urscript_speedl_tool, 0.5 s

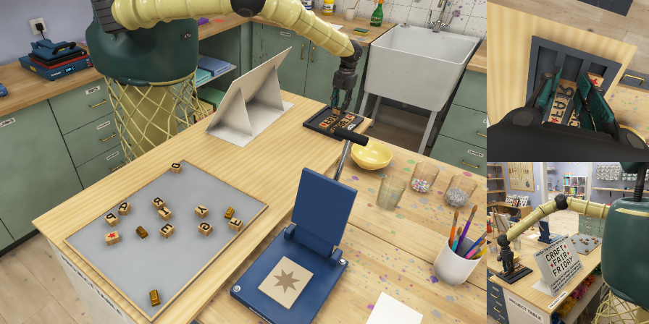R 407 703 1279, -1 100 0, 76 0 -65, 33. Base. Camera 770, 0 62 79, 100 0 0

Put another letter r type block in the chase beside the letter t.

speedl(in_tool([0.005, 0.000, 0.024, 0.00, 0.00, 0.00]), a=5)
rq_move(201)
set_base([0.000, 0.000, 0.000])
